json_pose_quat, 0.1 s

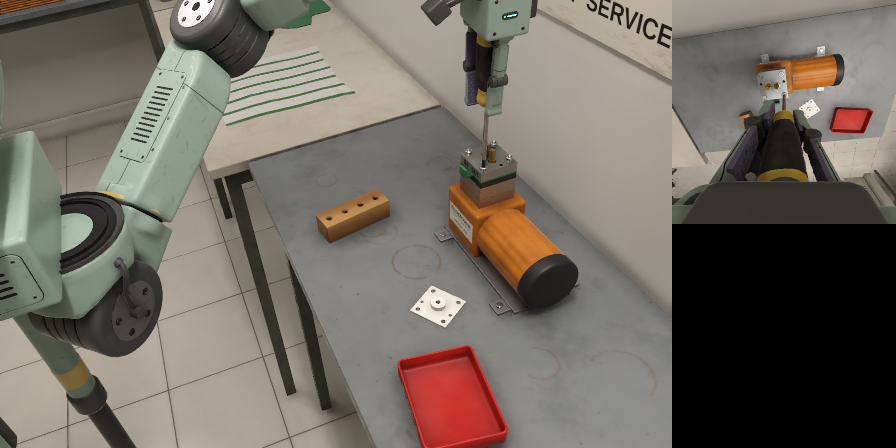R 757 48 272, 0 1 -100, -13 -99 -1, 24. Base. Camera 375 -552 665, 19 74 -64, 93 -34 -11
{"arm": {"position": [0.757, 0.048, 0.272], "rotation": [0.005, -0.998, 0.066, 0.001], "gripper": 0.024}, "base": [0.000, 0.000, 0.000]}

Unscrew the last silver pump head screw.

{"arm": {"position": [0.758, 0.049, 0.268], "rotation": [0.004, -0.979, -0.202, 0.002], "gripper": 0.000}}
